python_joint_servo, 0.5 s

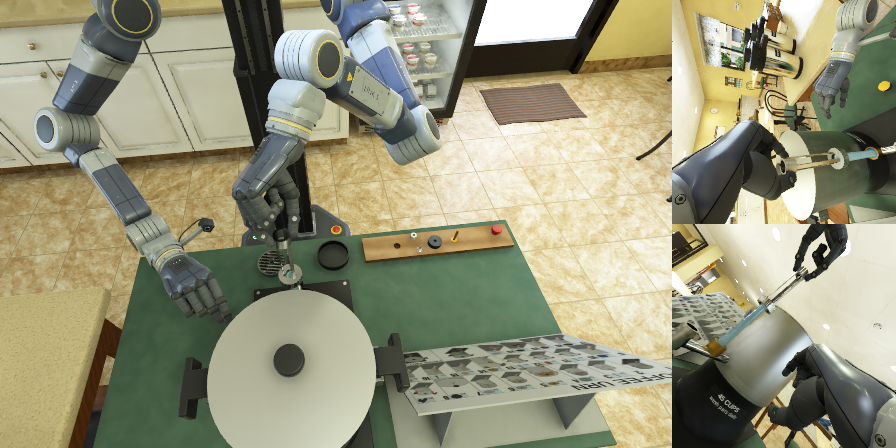R joints 62 45 -110 80 36 20 -1, 568 -82 185, 68 41 -61, 39 50 77, 30, tips 15 15 124, 15 78 125, 7 44 74, -10 40 66, -21 39 59. L joints 20 57 -47 106 36 -89 -28, 539 53 394, 54 22 -81, -39 92 -1, 10, tips 15 -29 124, 15 -63 125, 7 -45 62, -10 -43 56, -22 -42 51. Torso joints 649. Base. Camera 830 113 807, -59 4 -81, 10 100 -2
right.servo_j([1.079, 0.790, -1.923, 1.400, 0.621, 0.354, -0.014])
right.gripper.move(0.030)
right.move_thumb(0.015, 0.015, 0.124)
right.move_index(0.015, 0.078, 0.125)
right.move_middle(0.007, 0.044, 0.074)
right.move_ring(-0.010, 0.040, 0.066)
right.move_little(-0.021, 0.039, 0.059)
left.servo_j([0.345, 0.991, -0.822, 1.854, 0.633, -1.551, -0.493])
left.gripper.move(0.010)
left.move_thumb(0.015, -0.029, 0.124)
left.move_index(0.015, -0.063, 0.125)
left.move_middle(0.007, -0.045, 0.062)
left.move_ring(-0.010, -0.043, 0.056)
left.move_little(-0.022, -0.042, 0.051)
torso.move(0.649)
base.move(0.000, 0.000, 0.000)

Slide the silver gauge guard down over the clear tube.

right.move_thumb(0.015, 0.016, 0.124)
right.move_index(0.015, 0.077, 0.125)
right.move_little(-0.021, 0.039, 0.058)
left.servo_j([0.350, 0.977, -0.830, 1.854, 0.624, -1.538, -0.499])
left.gripper.move(0.000)
left.move_thumb(0.017, -0.042, 0.121)
left.move_index(0.017, -0.051, 0.122)
left.move_ring(-0.010, -0.044, 0.055)
left.move_little(-0.021, -0.041, 0.052)
